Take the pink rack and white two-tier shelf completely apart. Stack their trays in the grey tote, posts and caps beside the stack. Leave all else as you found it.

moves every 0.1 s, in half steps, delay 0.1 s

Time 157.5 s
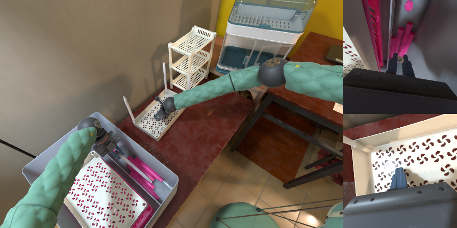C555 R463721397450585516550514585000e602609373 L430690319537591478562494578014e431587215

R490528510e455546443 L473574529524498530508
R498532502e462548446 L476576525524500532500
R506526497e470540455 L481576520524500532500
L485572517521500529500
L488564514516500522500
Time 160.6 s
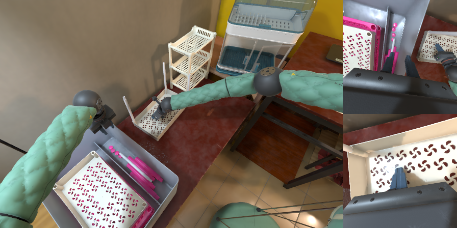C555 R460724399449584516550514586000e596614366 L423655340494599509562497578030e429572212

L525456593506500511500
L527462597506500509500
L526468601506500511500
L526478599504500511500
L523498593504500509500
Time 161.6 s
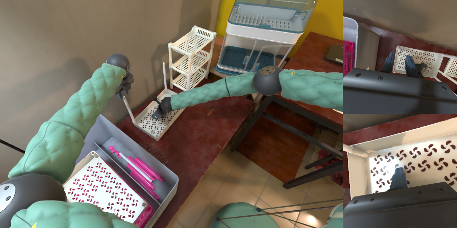C555 R460724399449584516550514585000e595613366 L432651385479596516562500579030e437575251

L496552503
L498546502
L498530502e511518518
L500514502e509508519
hold
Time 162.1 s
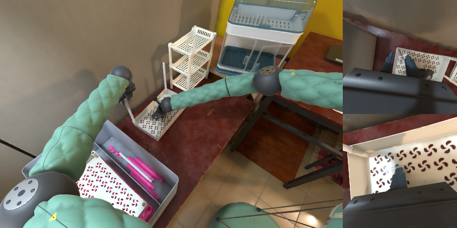C555 R460724399449584516550514586000e596613366 L430665386478596517562500578030e439581254

hold
hold
hold
L500498500500500500470
L500498502
hold
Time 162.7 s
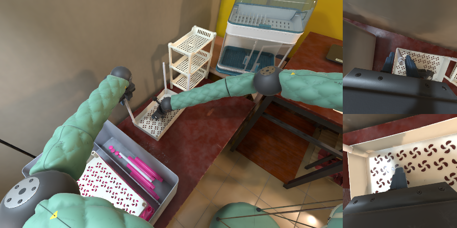C555 R460724399449584516550514586000e596613366 L430665386478596517562500578030e439580254

L502494502
L500486500
L502474500
L502462498
L504460497
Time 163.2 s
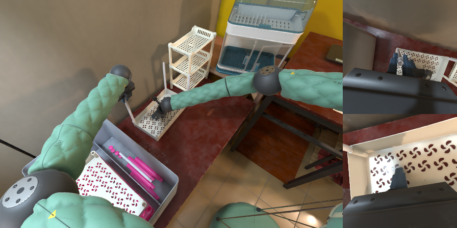C555 R460724399449584516550514585000e596613366 L430662387478596517562500578013e439579254

L504452499498502500500
L504432501495502497500
L504412497492500489500
L506400489486500480500
L508396474484500477500
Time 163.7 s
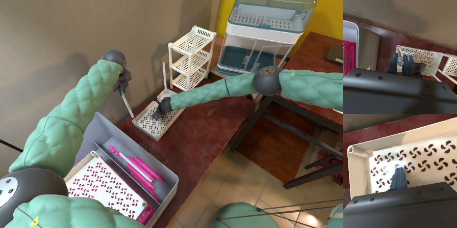C555 R460724399449584516550514586000e595613366 L430645386484598513562500578013e438573253

L509400462481500475500
L508410444481500473500
L507420428481502473500
L507436413481502475500
L505446404481500475500
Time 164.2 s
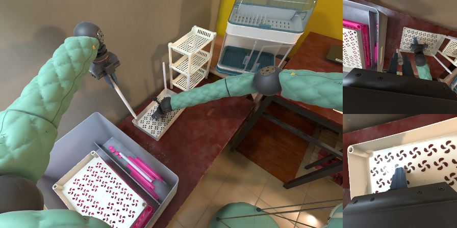C555 R460724399449584516550514586000e595613366 L432620371508600497563497578013e435564248

L506460395481500473500e485494448
L507472393481500473500e486498444
L507480389481500475500
L507490391484502477500
L505504389487502482500
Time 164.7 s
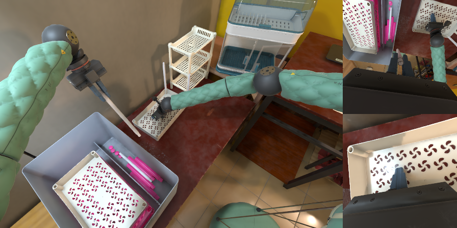C555 R460724399449584516550514586000e596613366 L433612343531593481562495578013e430561229

L503518392492500489500
L503536402
L503554414498500498500e498516431
L503574435e500516453
L504590455
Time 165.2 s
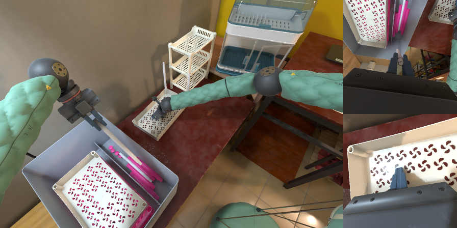C555 R460724399449584516550514586000e595613366 L434621317537590477562494578013e428564206

L506602477
L504604491
L506604499
L505604503
L505602503e505538530
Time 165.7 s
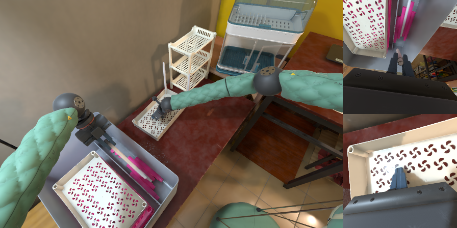C555 R460724399449584516550514586000e596613366 L435649312537590476563495578013e429572202

L505592503e505532530
L507576503e505530530
L505550503
L504526501
L502506500
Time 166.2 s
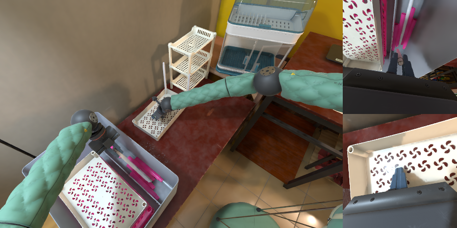C555 R460724399449584516550514586000e596613366 L436670313537590476562495578013e430580207

hold
hold
R506504497 L494516509500500500508
R504486499 L483536517
R512476510 L472550527498498500500
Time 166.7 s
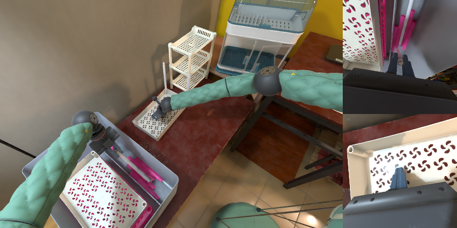C555 R460724399449585516550514586000e596613366 L434674315537590476563494578014e430581208

R524472522 L465552531
R543478537 L463556533503500504508
R555484547e522506510 L466558535505500507500
R561494556e522510508 L467564532513498514500
R555502555e516520499 L471564530518498523500
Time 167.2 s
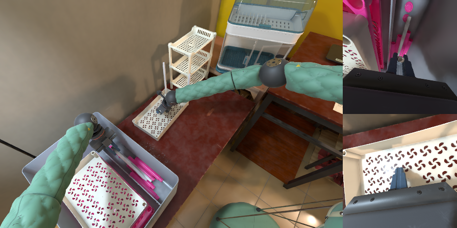C555 R469720409450585516550514585000e604610374 L424690324535591477562495578014e432589221

R544510541e506530489 L474570527523498528508
R529514527e494532479 L476574525526496530500
R517526513 L479576520526496530500
R507532503 L485572517523498528500
R504526497 L492560512518500521500
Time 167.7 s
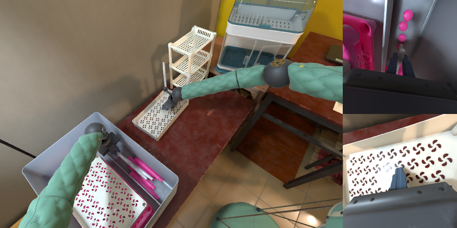C555 R476724418449585516550514585000e609612375 L417709331512599497562495579015e434595221

R506526497 L497548509513500514500
L499528506
hold
hold
hold
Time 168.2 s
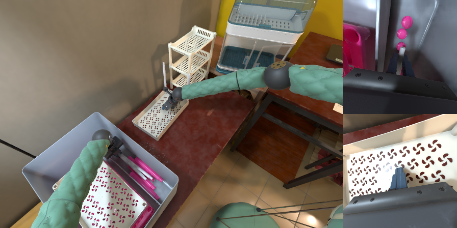C555 R476724418448584516550514585000e609614374 L416718332504600504562494578014e436600222

L502498500500498502516
Le503502516
L502496502500500500500
L502496502
L500494500
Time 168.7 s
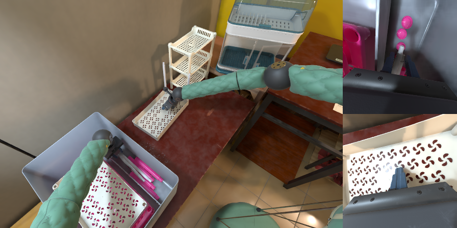C555 R476724418448584516550514585000e609614374 L416718332503600504562495578030e436599222

L500476498
L500452498
L499424496
L499402494
L499392496
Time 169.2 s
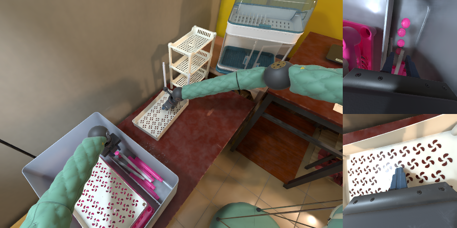C555 R476724418449584516550514585000e609614374 L415706331503600504562495578030e434594219

L499390496
L498388498
L500390498e490456488
L505394507500502502500
L511396518503504504500
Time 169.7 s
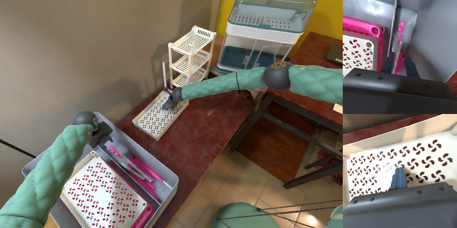C555 R476724418448584516550514585000e609614374 L415676331503600505562495578030e430581210

L521406537505506503500
L530414556505508505500
L541430572505508507500
L547446581508508509500
L553458590508510509500
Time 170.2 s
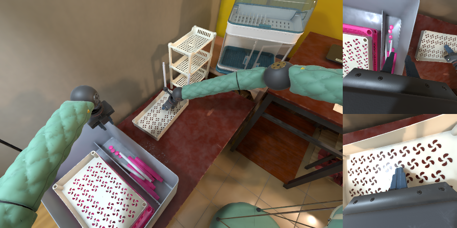C555 R476724418448584516550514585000e609614374 L422654345498600510567494574030e429574214

L553470592507510507500e511496583
L556478596509510506500e515504585
L553484594510508508500e519510584
L555492592508508509500e522508590
L558492595508510509500
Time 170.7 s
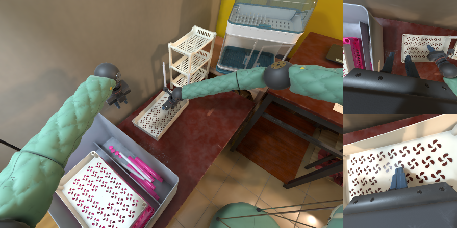C555 R476724418449584516550514585000e609614374 L436648370492598517574494567030e432574234

L556492596508510509500
L555490594508508509500
L558492597510510508500
L556492596509510506500
L556492596509510506500
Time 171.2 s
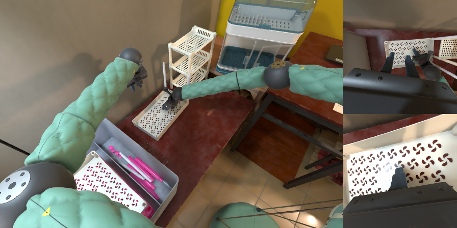C555 R476724418449584516550515585000e609614375 L450647397486596525580495560030e439575256

L553492592508508509500
L555492592508508509500
L558492595510510508500
L555496594510510508500
L556496596508510509500
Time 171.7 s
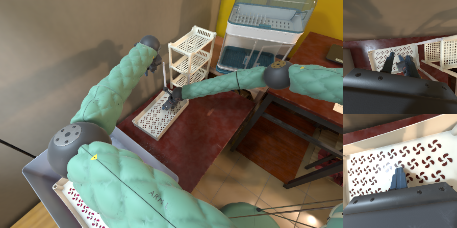C555 R476724418449584516550515585000e609614375 L465645423482592534585497552030e451576278

L556498596508508509500
L556502596508508509500
L551512590507506507500
L546520587505506503500
L527536558502502502500
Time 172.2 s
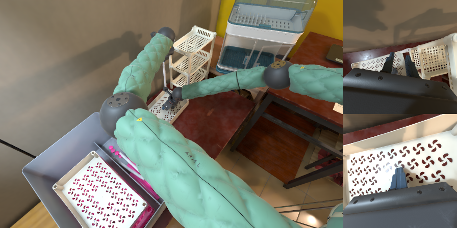C555 R476724418448584516550515585000e609614375 L479647449479589541589500546030e469578301

L512548534502500502500
L497554517
L494554511
L493550507
L497540507
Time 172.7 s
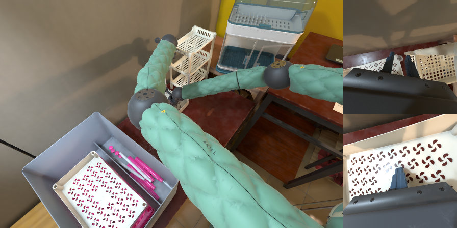C555 R476724418448584516550515585000e609613375 L480661457479589541589500545030e482584310

L498524502
L500506500
hold
hold
L502498498500500500470
L504500497
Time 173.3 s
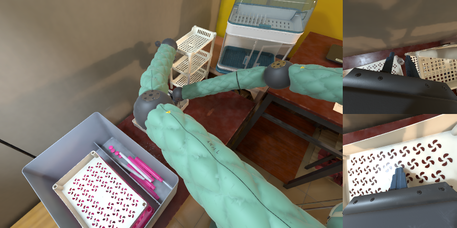C555 R476724418448584516550515585000e609614375 L480665458479588541589500545030e485588311

hold
L501496496
L501488496
L502476498
L502464498
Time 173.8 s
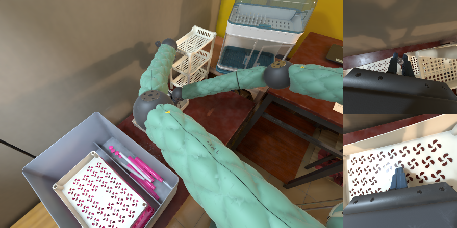C555 R476724418448584516550515585000e609613375 L480665458479588542589500545013e485587311

L503454495
L501450492
L496432491500500498500
L490418475495498497500
L483414452493496493500
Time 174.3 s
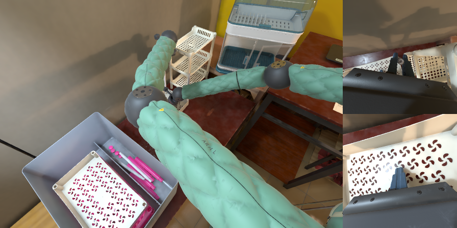C555 R476724418448584516550515586000e609613375 L480652457479588542589500545013e480581309

L476420431490494492500
L469436418488492488500
L466448411488490488500
L465458405488490488500
L464464401486492488500
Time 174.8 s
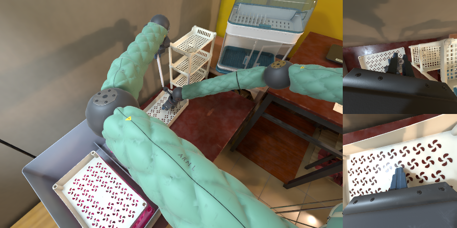C555 R476724418448584516550515586000e609614375 L473634439484593533586497551013e464570296

L464470401486492488500
L464476399486490488500
L464482399488490488500
L464482399488490488500
L463482397486492488500
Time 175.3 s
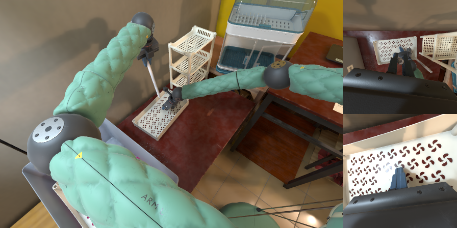C555 R476724418449584516550514586000e609614375 L463626412492597521581494558013e448567275

L463482397485492486500
L464482401486490488500
L463482397486490488500
L463480397486490488500
L463480397486490488500
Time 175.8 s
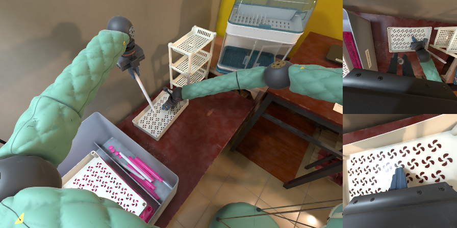C555 R476724418449584516550514586000e609614375 L453621384501600509575493566013e437565254

L464480399488492488500
L463480397488492488500
L463482397486490488500
L463486397486490488500
L466490400488492488500
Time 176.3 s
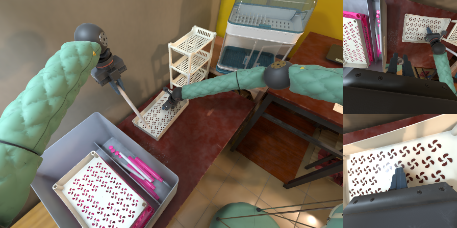C555 R476724418449584516550514586000e609614375 L442616356511599498568493573013e430564231

L463498397488492488500
L466508400488492490500e494502430
L467524406491494494500e496504432
L469540416e499512435
L476562435498500498500e500518455
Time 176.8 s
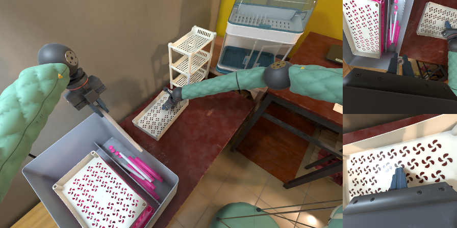C555 R476724418449584516550514586000e609614374 L432617329521597490562495578013e428563208

L481578453
L491594473
L500600488
L504602497
L505602503
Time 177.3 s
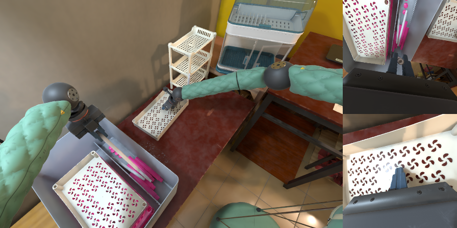C555 R476724418448584516550514585000e609614374 L428641318522597489562495578013e428570199

L507602505e504534532
L507596505
L505576503
L504554501
L502524500
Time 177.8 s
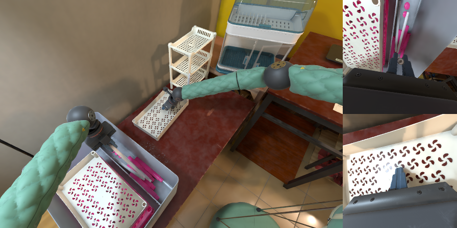C555 R476724418449584516550514585000e609614374 L429667318522597489562495578013e429578204

L502506500
hold
hold
R504506497 L493512507500498500508
R504486497 L484528515
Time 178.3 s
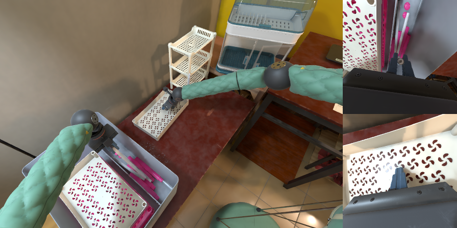C555 R476724418449584516550514585000e609614374 L429671319522597489562495578013e430580204

R509474492 L476542523
R518470487e506482511 L470546528500500500500
R535480478e517486513 L466548528
R541490470e522498510 L467552530503500504508
R540506475e514514500 L465564533506500509500
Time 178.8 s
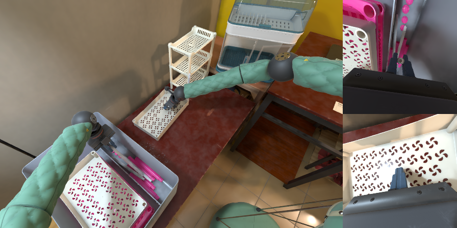C555 R481720416450585516550514585000e614608380 L420684326523597488562495579015e431585213

R525516483e498524488 L467574532510500512500
R510530490e479534475 L469584532513498518500
R501536494 L471592530516498520500
R501526496 L480584524516498520500
L487572519513498516500
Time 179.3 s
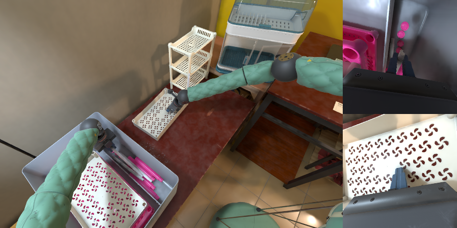C555 R484724413449584516550514585000e618609381 L411706335511599498562495578015e434594224

R506526497498502498500 L494556513510498512500
L497544509
L501520504503500504500
L500504502
hold
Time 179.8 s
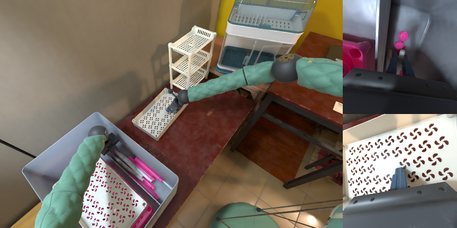C555 R484724413449584516551515585000e618610381 L410718337504600504562495578014e437601227

hold
hold
L502498500500498500516
hold
hold
hold
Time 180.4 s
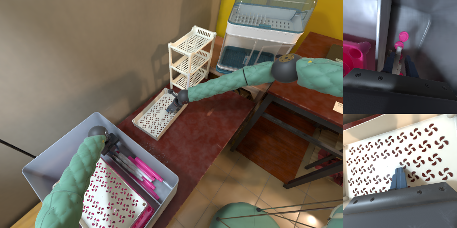C555 R484724413449584516551515585000e618610380 L410718337504600504561495579030e437602227

L502492498
L502476498
L500454498
L500426498
L500406498e485458486
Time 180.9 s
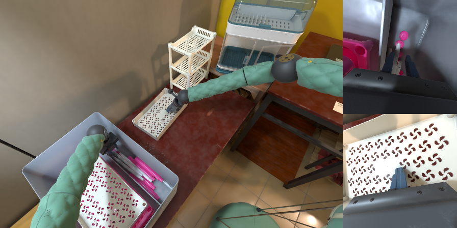C555 R484724413449584516551515585000e618610381 L409713336503600504561495579030e436599225

L499394496
L499392496
L497392494
L499392496
L509392503500502500500
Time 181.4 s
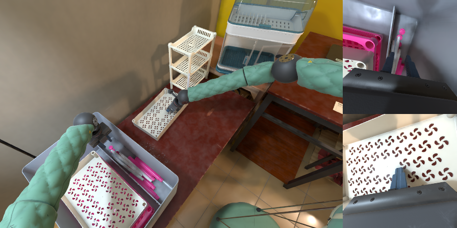C555 R484724413449584516551515585000e618610380 L409686335503600504561495579030e431586217

L516396511500502502500
L533404527501500504500e496468513
L547416536503498504500e498474523
L561430548503500504500e501484538
L571440556503500506500
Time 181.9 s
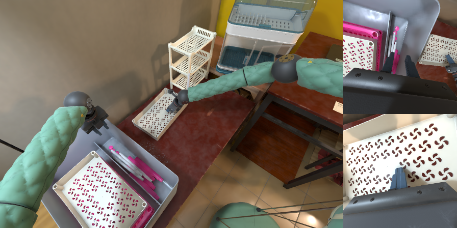C555 R484724413449584516551515585000e618610380 L415659340501600505562495579030e429576214

L578456563501500506500
L581468565503500506500
L583480564503500504500
L585484566503500504500
L583490566503500506500
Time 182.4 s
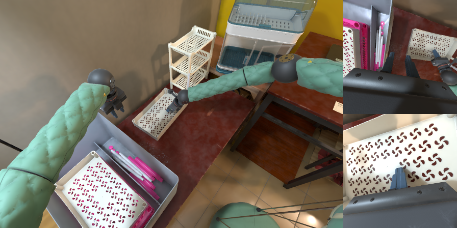C555 R484724413449584516551515585000e618610380 L435649357496600508562496579030e431574227

L585492566503500506500e521504582
L583492564503500506500
L585492568503500506500
L585494566503500506500
L583494566503500506500
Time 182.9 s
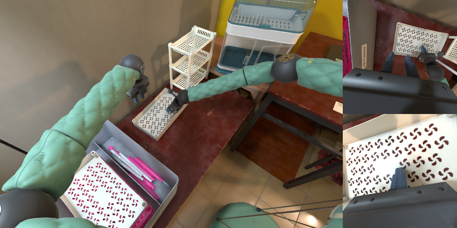C555 R484724413449584516551515585000e618610381 L457647375491599510562497579030e436575247

L583494566503500506500
L585492566503500506500
L583492564503500506500
L583492564503500506500
L583494566503500506500
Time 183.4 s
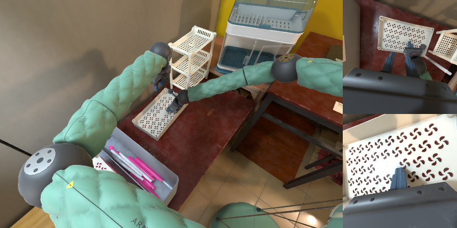C555 R484724413449584516551515585000e618610381 L480646394486598513562499579030e445576268

L585494568503500506500
L583494566503500506500
L583496566503500506500
L583500566503500504500
L583504566503500504500
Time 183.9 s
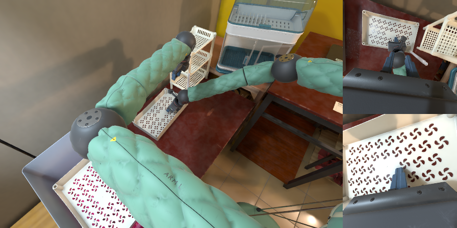C555 R484724413449584516551515585000e617610381 L502645412481597515562500579030e460576290

L576514564503500504500
L567524555503500504500
L543538537
L516546520
L495550507
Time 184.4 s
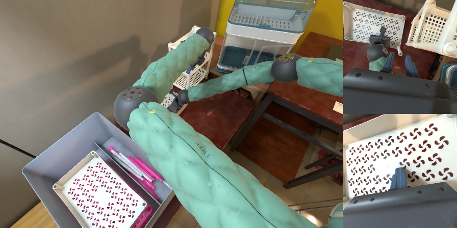C555 R484724413448584516551515585000e617610380 L520651428478596516562501579030e477579307

L492552501
L492552501
L496542503
L498524500
hold
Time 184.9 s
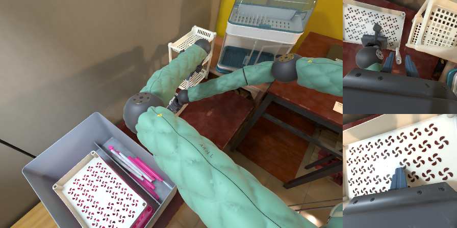C555 R484724413449584516551515585000e618610381 L519664430478596516562501579030e480586308

hold
hold
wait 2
L498498498
L497498496
hold
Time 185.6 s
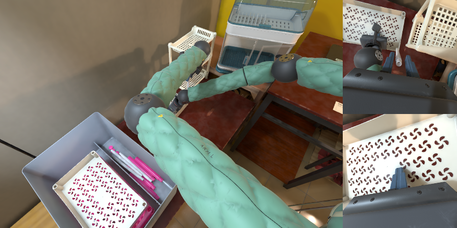C555 R484724413448584516551515585000e618610381 L519665430478596517562500579030e480587307

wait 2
L502500498500500500470
L501500496
hold
L500496498
L502486500
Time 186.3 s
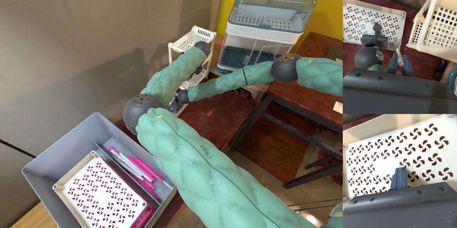C555 R484724413448584516551515585000e618610381 L519666429478596517562500579013e479587307

L502476498
L502462498
L502464498
L500450498
L500428498
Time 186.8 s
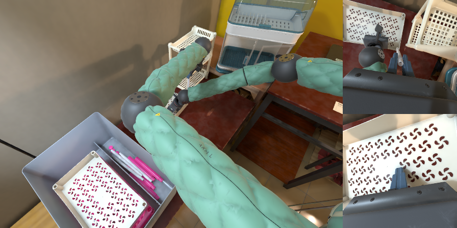C555 R484724413448584516551515585000e618610381 L519660429478596517562500579013e478584307

L500408500500500498500
L500398500497500496500
L502390498495500495500
L501394496495500493500
L497394492494500491500
